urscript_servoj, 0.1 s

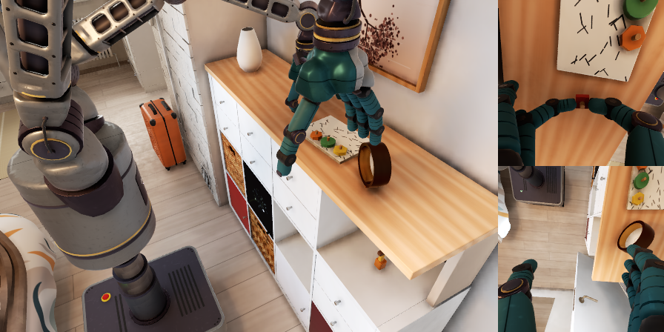R joints 10 14 -12 91 -17 68 -22, 597 -526 1378, 1 0 -100, 100 9 1, 202, tips 0 -119 232, 37 116 235, 0 116 235, -37 116 235. L joints -14 64 11 58 -33 67 48, 859 -64 1171, 6 1 -100, -97 -24 -6, 23, tips 0 30 208, 37 -145 222, 0 -22 211, -37 -144 222. Torso joints 299. Camera 205 -1015 1834, 29 72 -64, 90 -43 -7
servoj([0.1810, 0.2456, -0.2133, 1.5880, -0.2926, 1.1822, -0.3841]) # right
rq_move(0) # right
set_thumb([0.000, -0.119, 0.232]) # right
set_index([0.037, 0.116, 0.235]) # right
set_middle([0.000, 0.116, 0.235]) # right
set_ring([-0.037, 0.116, 0.235]) # right
servoj([-0.2443, 1.1106, 0.1845, 1.0081, -0.5809, 1.1610, 0.8360]) # left
rq_move(226) # left
set_thumb([0.000, 0.030, 0.208]) # left
set_index([0.037, -0.145, 0.222]) # left
set_middle([0.000, -0.022, 0.211]) # left
set_ring([-0.037, -0.144, 0.222]) # left
set_torso([0.299])

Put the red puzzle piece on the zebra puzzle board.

servoj([0.1816, 0.2461, -0.2135, 1.5872, -0.2919, 1.1828, -0.3850]) # right
servoj([-0.2734, 1.1446, 0.2158, 0.9728, -0.6011, 1.1670, 0.7044]) # left
rq_move(245) # left
set_thumb([0.000, 0.029, 0.207]) # left
set_index([0.037, -0.144, 0.221]) # left
set_middle([0.000, -0.019, 0.209]) # left
set_ring([-0.037, -0.144, 0.221]) # left
